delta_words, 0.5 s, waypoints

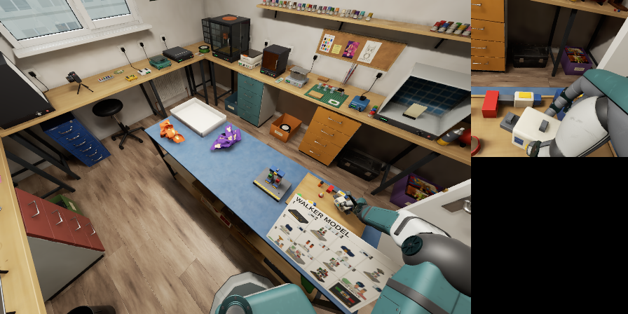R 571 794 318, -20 90 39, 95 9 29, 22, tips 15 21 124, 15 72 126, 7 45 63. Base. Head 77 52. Camera 1688, 0 79 62, 100 0 0

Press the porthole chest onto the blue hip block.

R left 89 up 84 away 68 ccw 9 close 14t500507499i501491498m500500500 B500500500 E500500
